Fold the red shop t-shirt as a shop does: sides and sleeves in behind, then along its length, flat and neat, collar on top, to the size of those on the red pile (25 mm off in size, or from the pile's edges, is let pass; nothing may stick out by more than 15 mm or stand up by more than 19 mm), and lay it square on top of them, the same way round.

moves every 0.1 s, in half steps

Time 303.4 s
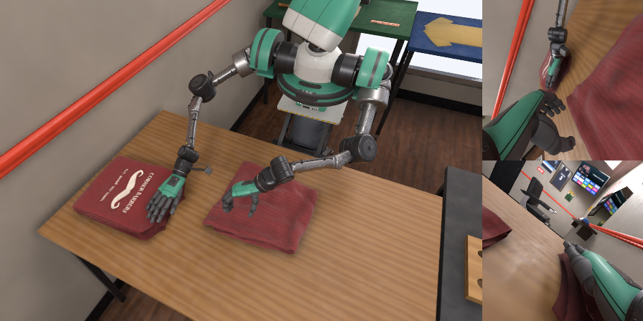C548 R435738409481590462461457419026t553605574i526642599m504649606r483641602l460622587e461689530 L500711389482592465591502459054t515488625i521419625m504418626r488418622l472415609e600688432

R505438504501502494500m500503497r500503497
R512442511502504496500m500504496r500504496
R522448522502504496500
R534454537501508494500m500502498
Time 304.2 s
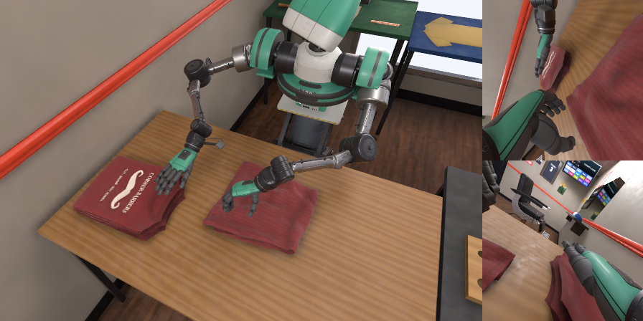C548 R450718424484592465448462424029t556604574i526643597m504653602r483645598l460622585e456679544 L500712389482592465591502459054t515488625i521419625m504418626r488418622l472415609e600688432

R565476558502518489500
R564480553502520489500
R564484549502524489500
R561484546504526488500
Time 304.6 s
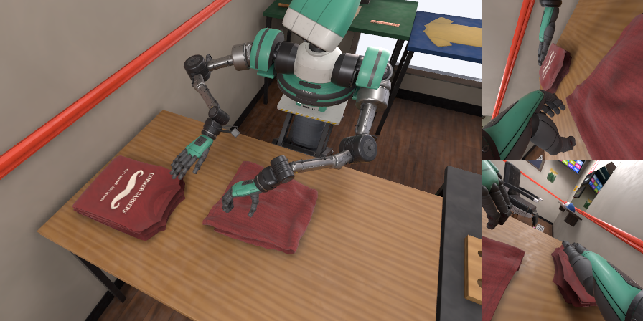C548 R463714435486594468434467432029t556604574i526643597m504653602r483645598l460622585e456678548 L500711389482592465591502459054t515488625i521419625m504418626r488418622l472415609e600688431

R560488544504526488500
R559490542504528488500
R558490541504528488500e505516471
R555492536506528487500e506518465
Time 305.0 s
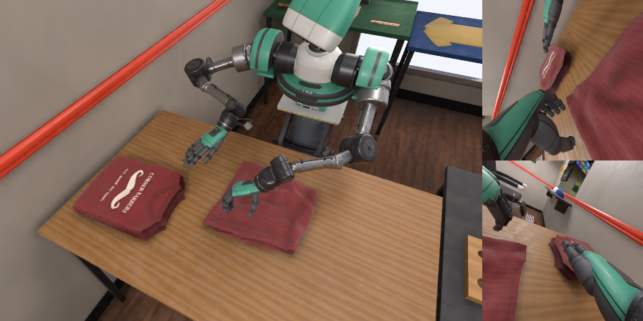C548 R475712445489596473420475446029t556604574i526643597m504653602r483645598l460622585e456680545 L500711389482592465591502459054t515488625i521419625m504418626r488418622l472415609e600688432

R550496532504526488500e509522463
R547498527505524489500e508524461
R540498524504520492500
R523498513503512493500
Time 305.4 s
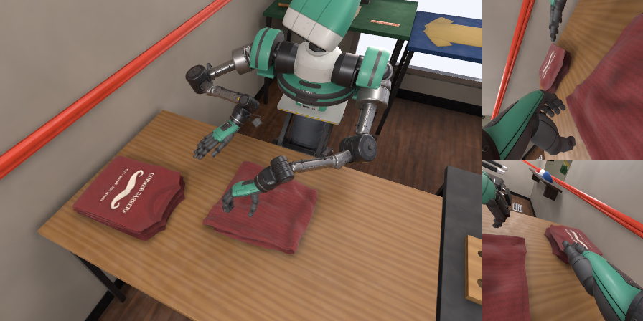C548 R485711452491597477410483460029t556604574i526643597m504653602r483645598l460622585e458684538 L500711389482592465591502459054t515488625i521419625m504418626r488418622l472415609e600688432

R509500503501504497500
hold
R500500500
hold
Rt510492505i500496506m500498503
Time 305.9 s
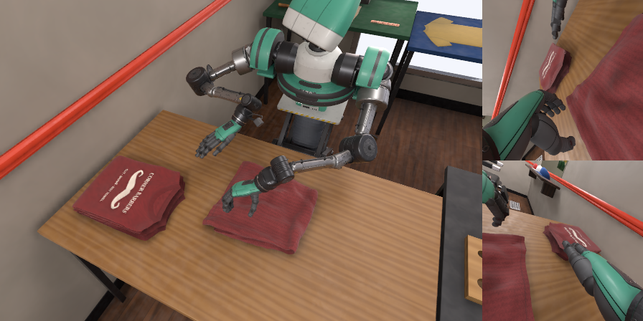C548 R486711452492597478409484461029t556604574i526643597m504653602r483645598l460622585e458685537 L500711389482592465591502459054t515488625i521419625m504418626r488418622l472415609e600688432

Rt523467520i498489512m500488511r501495505l501499501
Rt514438538i496474521m500471519r502485513l504496506
Rt479416543i496473519m500464518r504473519l508489512
Rt441416529m500468511r504473516l509487513
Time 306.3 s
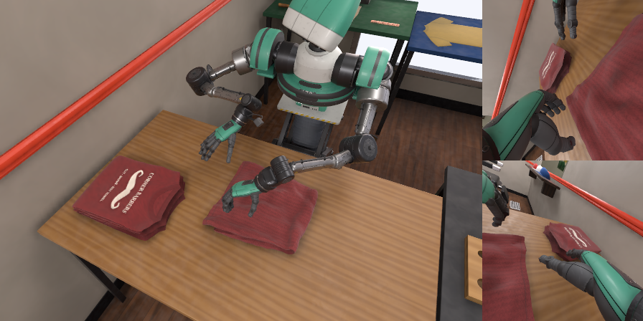C548 R486712452492597478409484461063t571544613i523620617m504625621r485629611l464618591e458685537 L500711389482592465591502459054t515488625i521419625m504418626r488418622l472415609e600688432

Rt451445511i498486507l508487510
Rt467473498r501488504l504493505
Rt489490497r500494502
Rt494501500i500497501m499497500r500495501l501497502 Lt500497500i500502500m500502500r500502500l500501500
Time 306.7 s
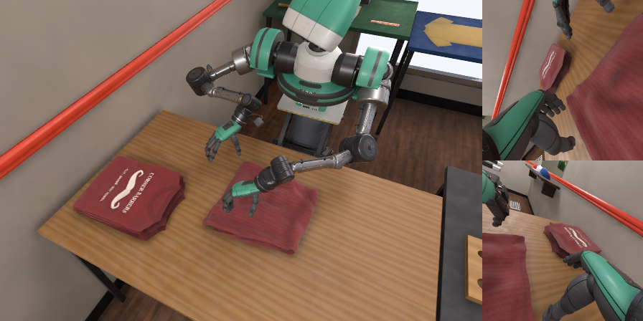C548 R486712452492597478409484461096t517490623i521606624m505607625r488608621l471605601e458685537 L500711389482592465591502459054t515488625i521419625m504418626r488418622l472415609e600688432

R506500501502506499500t498509501i500493501m499492500r500492501l501494504 L492500503t500494500i500507500m500508500r500507500l500506500
R511500502502512496500t499515501i500488501m500488500r500487500l501491505 L483500507500498500500i500511500m500511500r500511500l500511500
R516500502504516495500t499513500i500487500m500488500r500488500 L475500509498498501500t500495500i500505500m500506500r500505500
R518500502504516495500t499511500i500488500m500488500r500488500l501493503e495474460 L472500509498496501500t500496500i500504500m500504500r500504500l500504500
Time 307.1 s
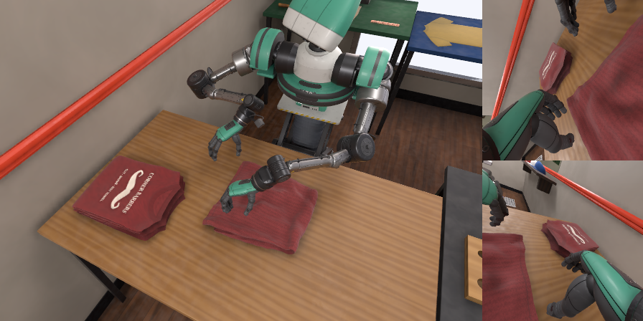C548 R488712452493598480406486468076t515503624i521593625m504595625r488595621l472597606e460688533 L497712390482592465591502460039t515482625i521428625m504428626r488427622l472425609e598687432

R521500503506518494500t500512500i500488500m500488500r500488500l501490503e479418449 L469502511t500496500l500502500
R519500504506522494500t500513500i500487500m500488500r500488500l500490502e478392445 L466504510499498503500t500497499
R519502507506526494500t500511500i500488500m500488500r500488500l500490501e492402445 L464506512499498503500t501490498i499506499m500503499
R521504506507528493500t500509500i500489500m500488500r500488500l500489500e502420446 L464508512498496501500t500499500i500501500m500500499
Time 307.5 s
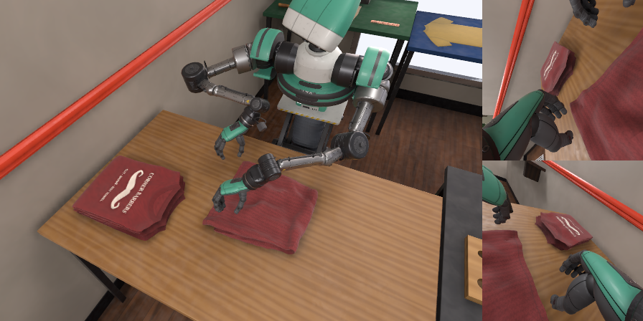C548 R492712453494599484402491482046t515517625i521577625m504580625r488580622l473584609e457670522 L490713392482592464592503461031t515476624i521430625m504430625r488428622l472427609e592686434

R521504506507528493500t500502500i500495500m500495500r500495500l500489500e511434447 L463508513i500499500m500499500
R522508505507528493500t500502500i500497500m500495500r500496500l500495500e516448451 L464510512498498501500e478484507
R522508505507530496500i500498500m500499500r500498500l500497500e518460455 L466510510e482476502
R522508505507530496500t501511498i500494499m500497499l500498500e520470458 L469514508499498503500e482478505
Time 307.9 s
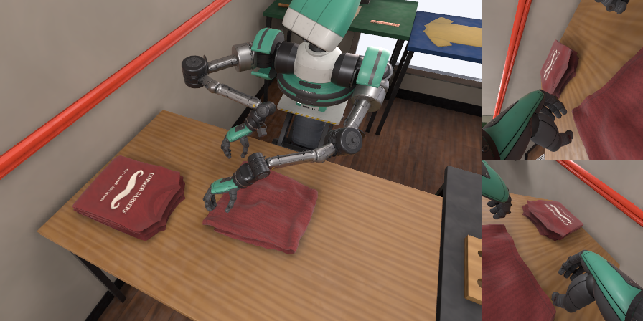C548 R496714455495599490400496503035t515521625i521571625m504572625r488572622l473575609e460658511 L482715394482591463593503463033t515477624i521430625m504429625r488428622l472427610e587682436

R522510505508528494500t500502500i500499500m500499500r500499500e519478463 L471514507e480480506
R519512504507528493500i500502500m500499500e518484466 L472514509e478478507
R519516504506528494500e518490469 L476520507e478482510
R518520502505526497500e517490472 L479522504e477484513
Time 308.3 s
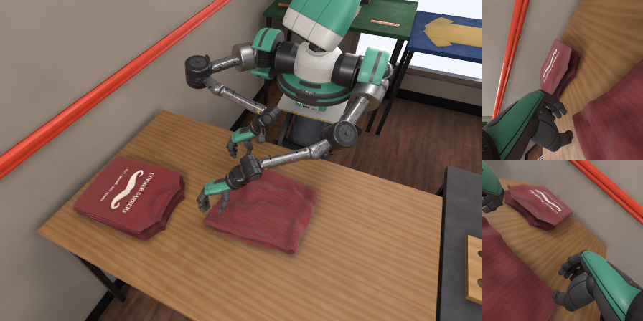C548 R501717456498600495403499524032t515524624i521571625m504571625r488571622l472573609e464655504 L477718396482591463593504464033t515477624i521430625m504429625r488428622l472427609e582678438

R517526503505524497500e518490473 L482526505e478488514
R514530503505522497500e518490476 L483526504e478488514
R513532501505520497500e514498478 L488526503e479492516
R510530501503516498500e508526487 L489522502e479494516
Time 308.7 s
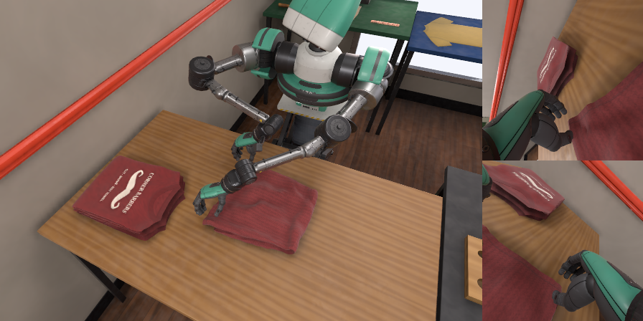C548 R504723456499600499408500540032t515524625i521571625m504571625r488571622l472573609e467653498 L473724396482591463593504464033t515477624i521430625m504429625r488428622l472427609e577675441

R508522502503510498500e501540497 L494514502
R504510502 L496506501
R500500500500502500500
hold
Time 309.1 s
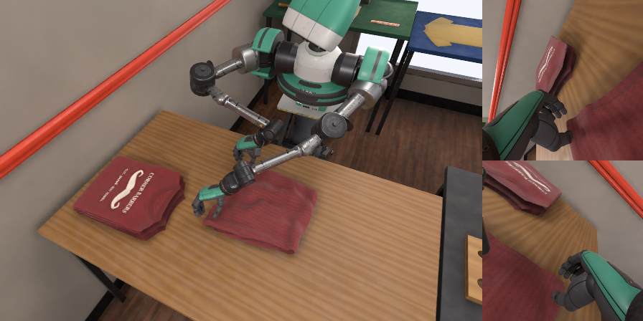C548 R504726457500600500410500544032t515524625i521571625m504571625r488571622l472573609e468658498 L472726396482591463593504464033t515477624i521430625m504429625r488428622l472427610e575675443

hold
R498502501 L503502501
R495506503e498490501 L503506501
R492510503e497488502 L500510500
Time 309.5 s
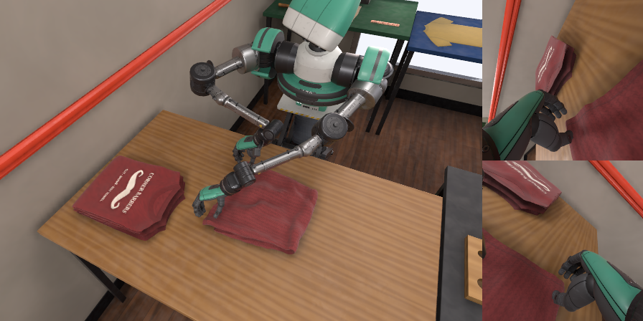C548 R504726457500600500410500545032t515524625i521571625m504571625r488571622l472573609e467658498 L472727396482591463593504464033t515477624i521430625m504429625r488428622l472427609e576675443

R492510503498498501500e499488503 L500512500e497498502
R494512502e499494503 L501514502e497496502
R497514502 L503514501e498498504
R499518503 L502518503499502498500e498502504
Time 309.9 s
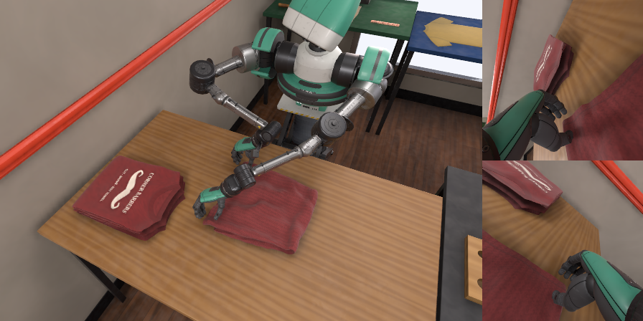C548 R503729457500600500410500544032t515524625i521571625m504571625r488571622l472573609e467656498 L473729396482591463593504464033t515477624i521430625m504429625r488428622l472427609e575675443

R501518502 L503516501e497502502
R500514500 L502514499500500500500e497502502
R500510500e498516504 L500510500
R501508502e496516505 L501508502
